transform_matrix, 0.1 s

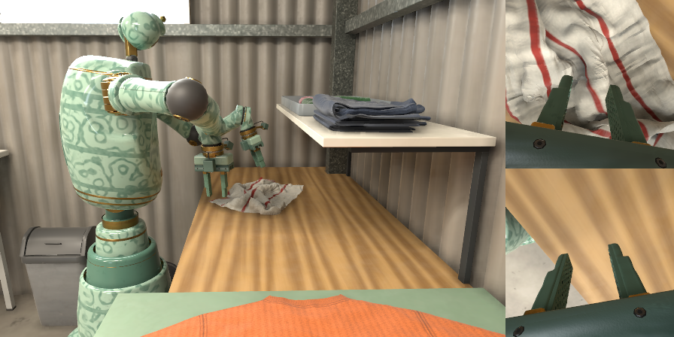R 330 -237 884, 7 1 -100, 88 -47 6, 40. L 542 116 889, 34 -4 -94, 18 -98 10, 37. Base. Camera 225 -1365 1229, 18 96 -23, 98 -19 0
right matrix: 0.471 0.880 0.070 0.330 0.882 -0.472 0.006 -0.237 0.039 0.059 -0.998 0.884; gripper: 0.040
left matrix: 0.923 0.176 0.343 0.542 0.200 -0.979 -0.035 0.116 0.330 0.101 -0.939 0.889; gripper: 0.037
base: 0.000 0.000 0.000

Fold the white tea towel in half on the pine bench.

right matrix: 0.568 0.820 0.064 0.335 0.822 -0.570 0.009 -0.193 0.043 0.048 -0.998 0.879
left matrix: 0.912 0.253 0.321 0.551 0.267 -0.964 0.004 0.145 0.311 0.082 -0.947 0.879
